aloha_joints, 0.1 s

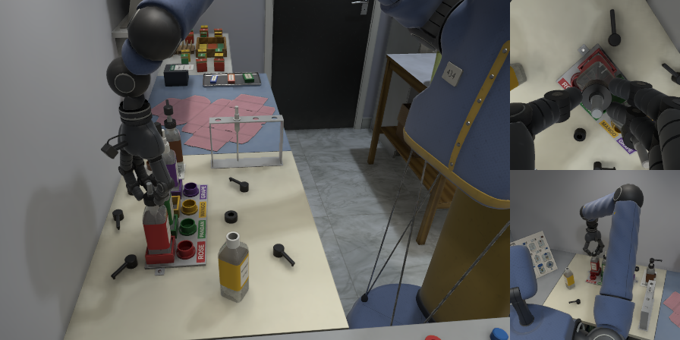R joints 124 6 -143 84 -42 38 -136, 887 -33 198, -1 2 -100, 58 -82 -2, 28, tips 0 -26 176, 15 25 178, -15 25 177. Torso joints 691. Base. Camera 848 684 710, -22 -80 -55, -96 26 0
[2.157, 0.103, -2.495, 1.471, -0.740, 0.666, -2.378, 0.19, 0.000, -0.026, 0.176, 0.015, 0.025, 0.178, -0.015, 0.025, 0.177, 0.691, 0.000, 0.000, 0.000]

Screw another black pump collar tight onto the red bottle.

[2.126, 0.139, -2.422, 1.465, -0.830, 0.625, -2.078, 0.07, 0.000, -0.017, 0.174, 0.015, 0.019, 0.176, -0.015, 0.019, 0.176, 0.690, 0.000, 0.000, 0.000]
